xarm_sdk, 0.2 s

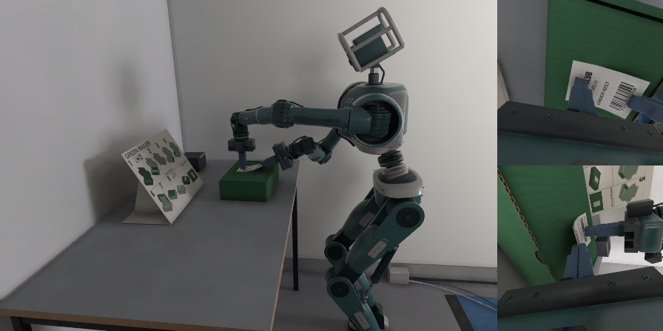R 467 -20 109, 91 -7 -40, 40 -3 92, 0. L 558 -27 97, 0 0 -100, -100 8 0, 0. Base. Camera 232 1535 600, 18 -94 -30, -98 -17 -5
right.set_servo_cartesian([467.3, -19.8, 109.0, 113.5, 0.0, 85.5])
right.set_gripper_position(2)
left.set_servo_cartesian([558.4, -26.7, 97.1, 179.8, 0.0, -94.8])
left.set_gripper_position(0)
base.move(0.0, 0.0, 0.0)

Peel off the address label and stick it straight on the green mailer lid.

right.set_servo_cartesian([467.3, -19.8, 108.9, 113.5, -0.1, 85.5])
right.set_gripper_position(110)
left.set_servo_cartesian([558.5, -26.6, 89.1, 179.5, 0.0, -94.9])
base.move(-0.2, 0.1, 0.0)
